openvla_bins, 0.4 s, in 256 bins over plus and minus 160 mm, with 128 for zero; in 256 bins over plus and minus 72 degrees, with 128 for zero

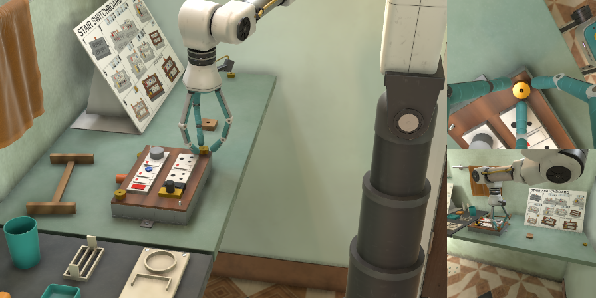R -45 -7 1472, 0 87 49, 28 47 -84, 29, tips 0 -21 200, 18 10 199, -18 11 199. Base. Camera 779, -1 -87 -49

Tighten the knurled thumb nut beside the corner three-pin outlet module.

128 128 128 128 54 86 42 128 128 128 128 128 128 128 128 128 128 128 128
